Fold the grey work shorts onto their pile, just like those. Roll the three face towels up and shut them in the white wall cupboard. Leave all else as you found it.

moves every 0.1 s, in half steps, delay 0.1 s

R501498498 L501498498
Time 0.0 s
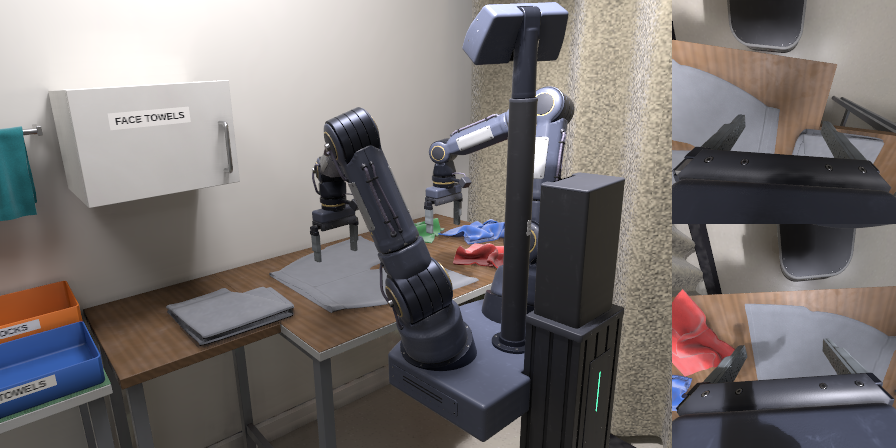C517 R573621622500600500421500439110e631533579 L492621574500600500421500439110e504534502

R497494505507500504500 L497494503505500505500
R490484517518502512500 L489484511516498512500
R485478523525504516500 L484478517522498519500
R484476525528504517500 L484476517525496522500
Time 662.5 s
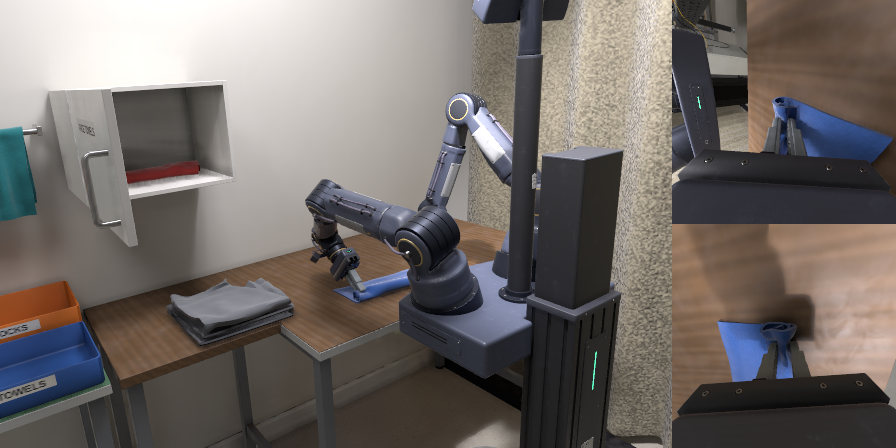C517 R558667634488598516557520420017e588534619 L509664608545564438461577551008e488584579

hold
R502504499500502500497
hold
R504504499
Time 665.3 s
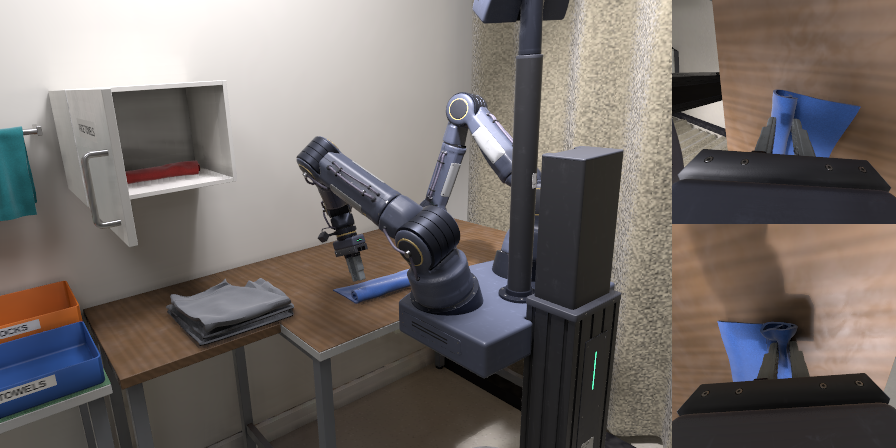C517 R558666634488598516557520420015e589534620 L507655610519595475444532576023e486552563

L512502484529500521500
L514500484529500521500
L516500481529500521500
L517500477529500521500
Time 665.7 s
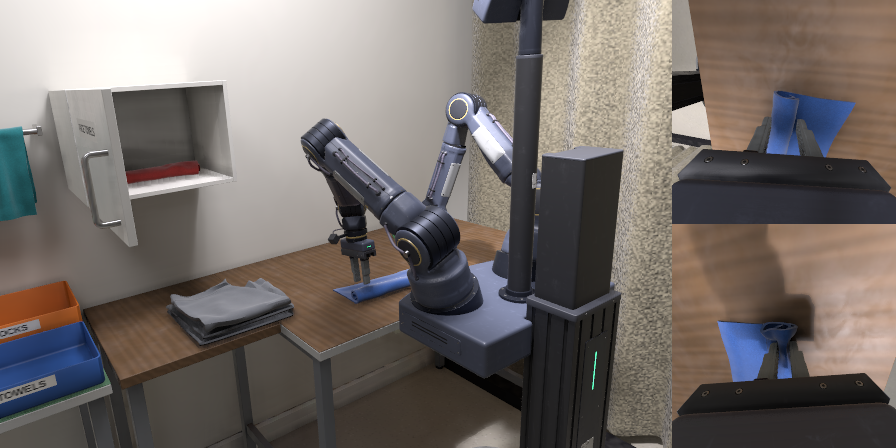C517 R558666634488598516557520420015e589534620 L510656606504600495441506580035e491541558

L518500476526500520500
L512500484518500512500
hold
hold
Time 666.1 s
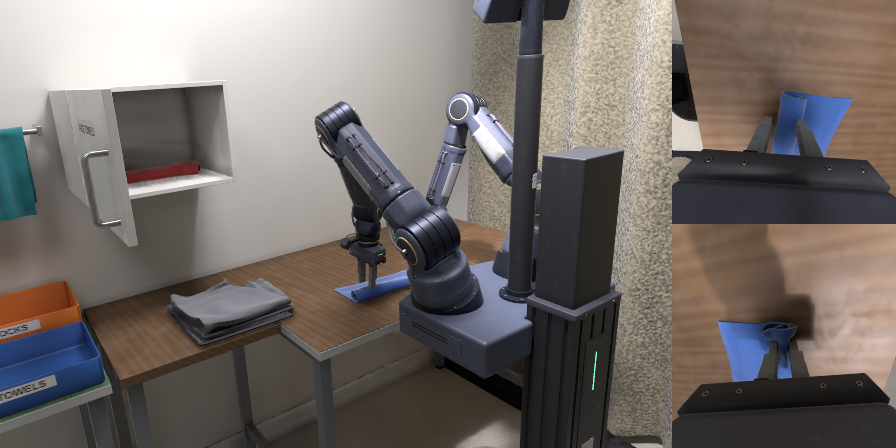C517 R558666634488598516557520420015e589534620 L512656603495600508441491580035e498534557

hold
L501510502503504503497
L499520504508510506500
L499526504508510506500
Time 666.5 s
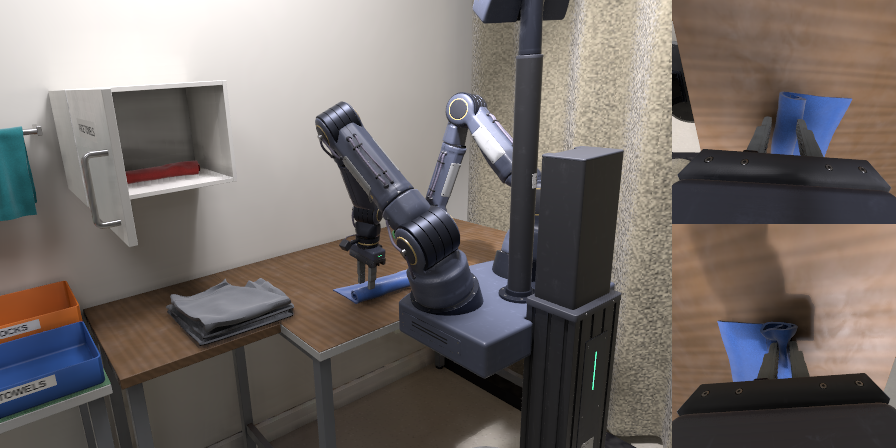C517 R558666634488598516557520420015e589534620 L512658604493599510444488582033e499534559

L499526502505508505500
L501524502
L500526500
L501526502
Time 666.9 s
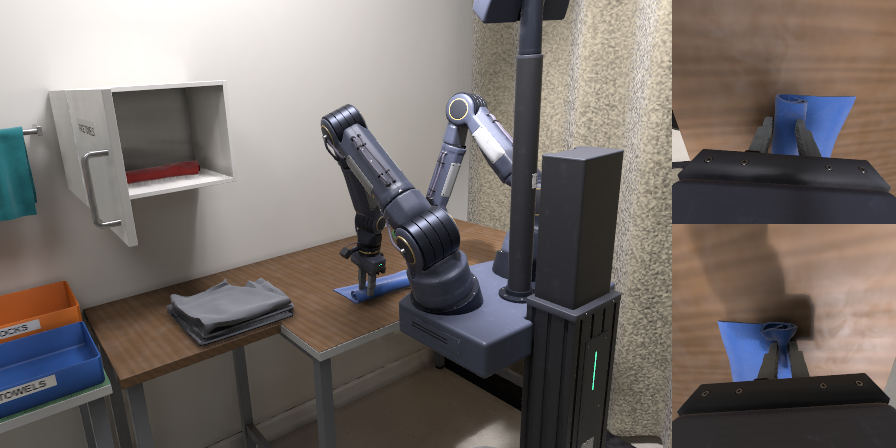C517 R558666634488598516557520420015e589534620 L512664604492599513447485583033e502537564

L500524500
L502514499
L501506498500500500497
hold
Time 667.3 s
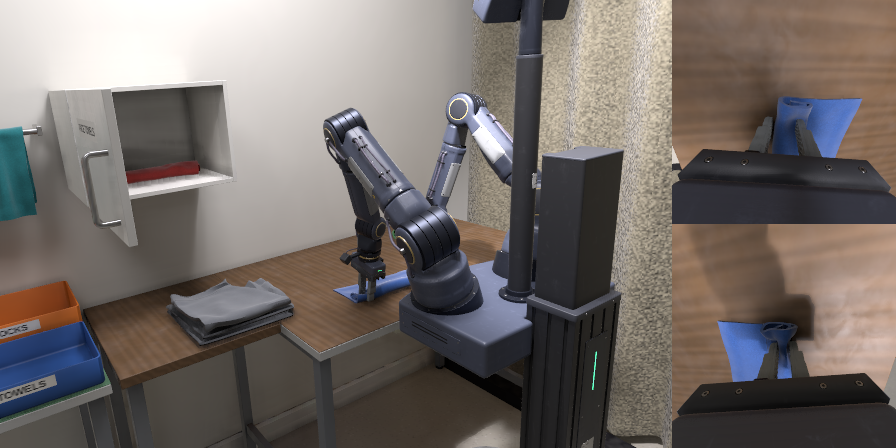C517 R558666634488598516557520420015e589534620 L511667605491599513447484583033e503538566

L501502498502500499500
L501502498502500501500
L501502498501500502497
L503502495501500502500
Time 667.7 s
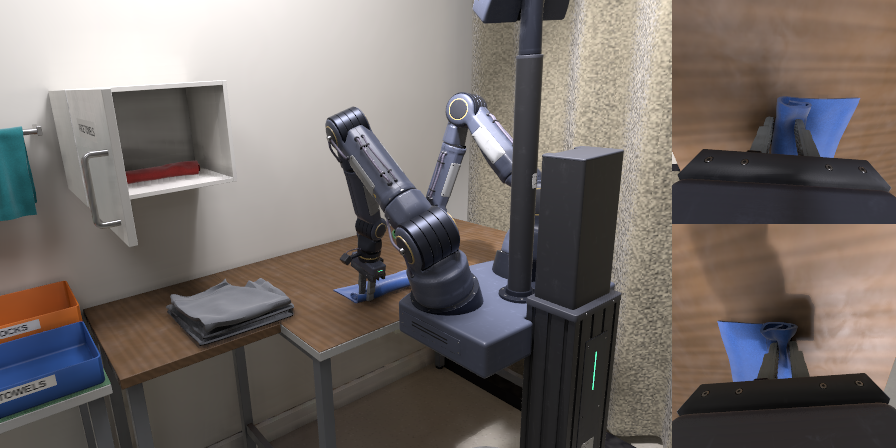C517 R558666634488598516557520420015e589534620 L511667605490598515447482583028e504537567

L503502495502500501497
hold
L501502498500500500497
hold
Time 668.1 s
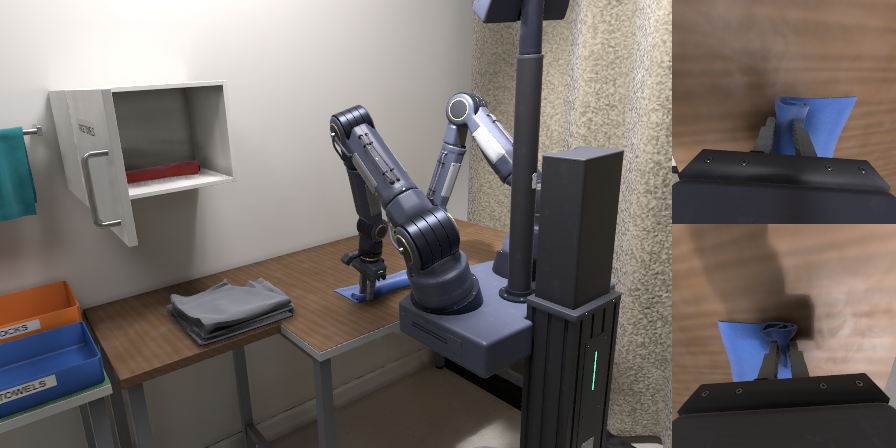C517 R558666634488598516557520420015e589534620 L511667605489598516447481583023e506537567

L501502498499500498497
hold
L501502498498500501497
L501502496498500501500
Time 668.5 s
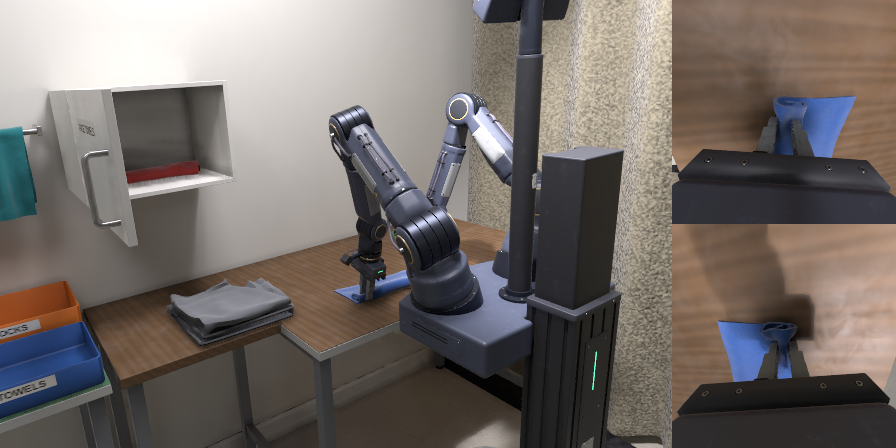C517 R558666634488598516557520420015e589534620 L511666605490598516447481583018e506537567

L503502495500500500497
hold
L501502498498500501497
hold
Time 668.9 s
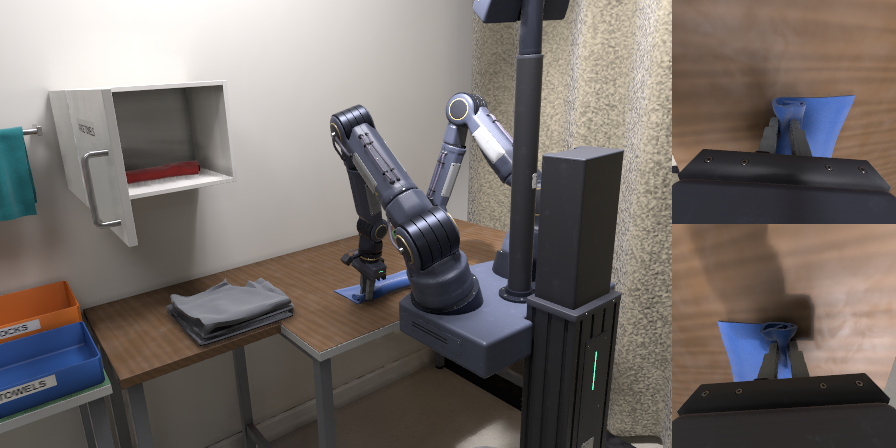C517 R558666634488598516557520420015e589534620 L511666605489598516447480583015e506536567

L501504498499500498497
hold
L501502498500500500497
hold
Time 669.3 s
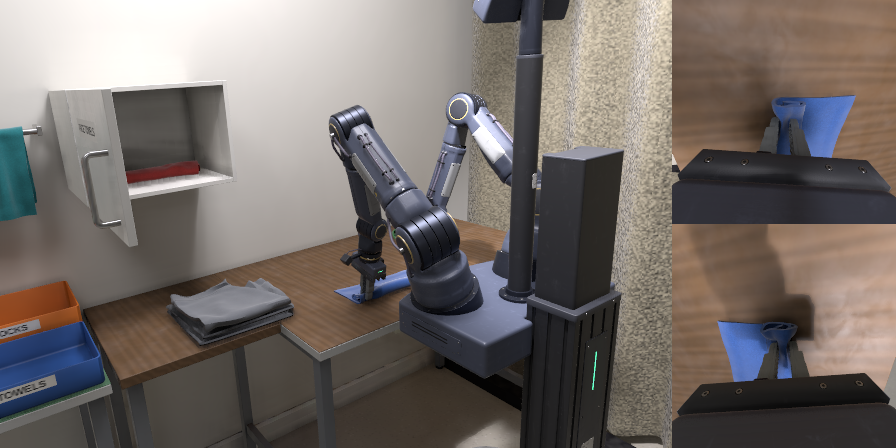C517 R558666634488598516557520420015e589534620 L511666605490598516447481583014e506536567

L501504498498500501497
hold
hold
R504500499489502491500 L501498496488498493500
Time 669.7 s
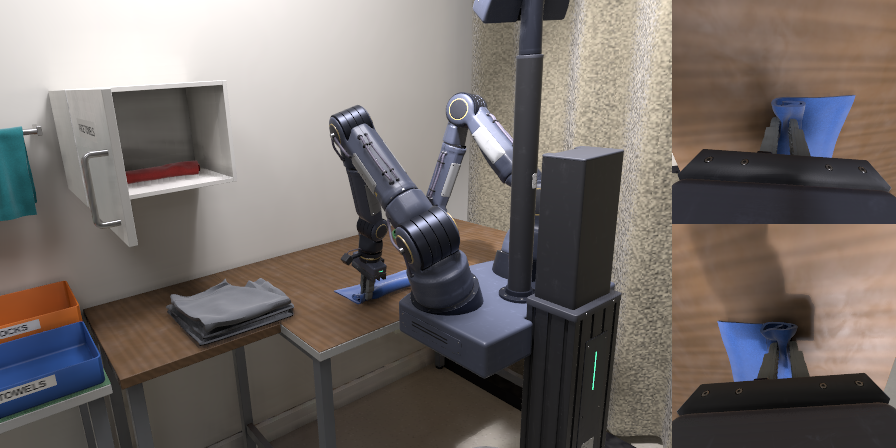C517 R558666634488598516557520420015e589534620 L511666605490598516447481583014e506537567

R504496499476502482500 L504494491475496486500
R506492498469502477500 L507492488470496479497
R507490494467502478497 L509490487469498477497
R504490493468502480497 L507490488469498477497
